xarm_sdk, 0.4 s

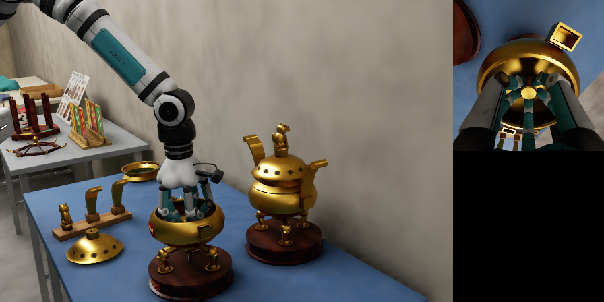R 634 -168 144, 2 0 -100, -100 9 -2, 25, tips 0 -20 146, 20 -6 147, 12 17 146, -12 17 146, -19 -6 146. Base. Camera 674 -1169 587, 5 96 -28, 100 -7 -6
arm.set_servo_cartesian([633.8, -168.0, 144.1, -179.0, 0.2, -95.1])
arm.set_gripper_position(135)
arm.move_thumb(0.0, -20.1, 146.4)
arm.move_index(19.5, -6.4, 146.6)
arm.move_middle(12.2, 16.9, 145.9)
arm.move_ring(-12.2, 16.8, 145.7)
arm.move_little(-19.3, -6.1, 146.4)
base.move(0.0, 0.0, 0.0)

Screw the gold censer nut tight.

arm.set_servo_cartesian([633.7, -168.6, 144.8, -179.2, -0.3, -79.9])
arm.set_gripper_position(152)
arm.move_thumb(0.0, -21.6, 146.3)
arm.move_index(21.3, -7.1, 146.2)
arm.move_middle(13.5, 18.4, 145.5)
arm.move_ring(-12.5, 17.7, 145.4)
arm.move_little(-21.1, -6.5, 145.9)
base.move(-0.1, -0.1, 0.0)
